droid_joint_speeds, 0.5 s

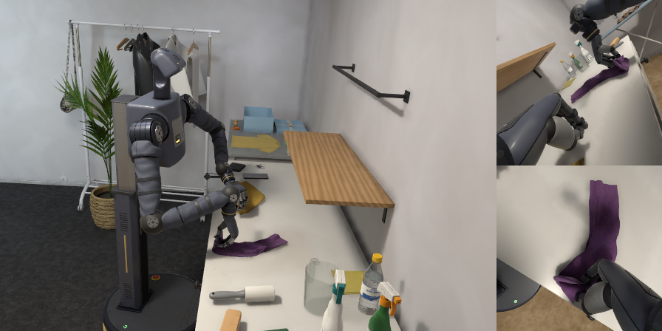R joints 10 25 -23 111 28 -112 20, 360 -228 144, -62 -12 -77, 76 13 -63, 1, tips 12 43 122, 16 58 125, 4 59 124, -13 53 122, -28 55 109. L joints 31 56 -84 120 -22 -24 71, 381 57 158, 27 -29 -92, -62 68 -39, 0, tips 11 -42 121, 22 -46 124, 3 -51 126, -13 -51 122, -27 -53 109. Torso joints 752. Base. Camera 683 -1699 1042, -14 93 -35, 98 17 6

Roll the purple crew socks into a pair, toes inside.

[0.32, 0.05, -0.29, -0.42, 0.33, -0.09, 0.12, 1.00, 0.000, 0.000, 0.002, 0.000, 0.000, 0.000, 0.000, 0.000, 0.000, 0.000, 0.000, 0.000, 0.000, 0.000, 0.000, 0.00, 0.00, 0.00, 0.01, 0.00, 0.00, 0.00, 1.00, 0.000, 0.000, 0.000, 0.000, 0.000, 0.000, 0.000, 0.000, 0.000, 0.000, 0.000, 0.000, 0.000, 0.000, 0.000, -0.001, 0.000, 0.000, 0.000]
